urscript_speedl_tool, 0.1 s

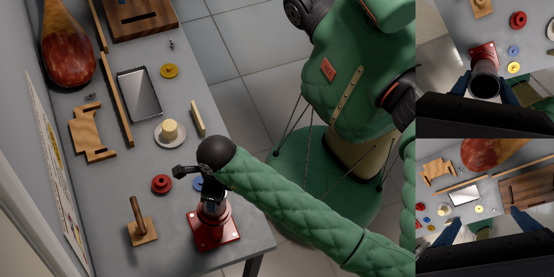R -237 1094 1142, 0 100 0, -26 0 97, 110. L 31 1234 565, 0 100 0, 21 0 98, 59. Camera 1439, 1 86 51, 100 -1 0

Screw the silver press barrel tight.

speedl(in_tool([0.000, 0.000, 0.000, 0.00, 0.00, 0.00]), a=5) # right
rq_move(0) # right
speedl(in_tool([0.000, 0.000, 0.000, 0.00, 0.00, 0.04]), a=5) # left
rq_move(91) # left
